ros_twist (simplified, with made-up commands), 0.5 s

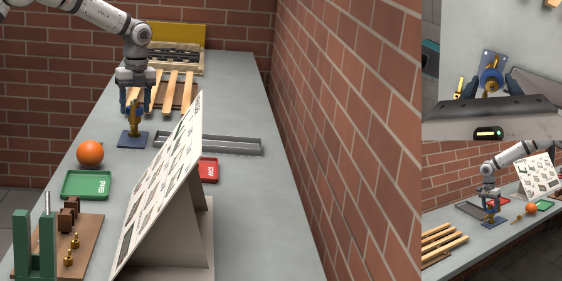R 489 480 92, 1 0 -100, 83 56 1, 60. Camera 1023 -1226 636, -16 93 -33, 98 20 7

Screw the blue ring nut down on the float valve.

twist: {linear: {x: 0.001, y: 0.000, z: 0.000}, angular: {x: -0.02, y: 0.00, z: 2.06}}
gripper: {position: 0.060}
